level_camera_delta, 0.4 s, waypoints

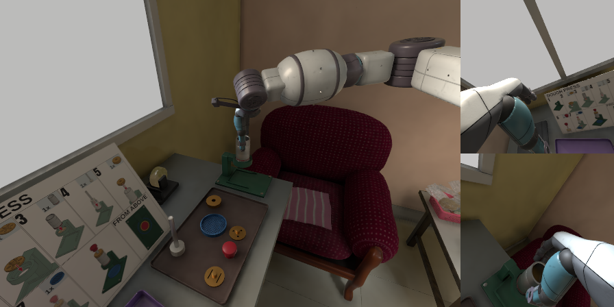R 43 390 714, 1 100 0, 8 0 100, 63, tips 21 15 153, 34 99 155, 9 100 154. L -278 81 94, 0 100 0, 99 0 -14, 119, tips 22 14 152, 30 -130 154, 6 -130 154. Camera 584, -1 53 85, 100 1 0

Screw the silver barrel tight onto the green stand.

R501500500500406501501t500500500i500501500m499501500 L501499500500500500500
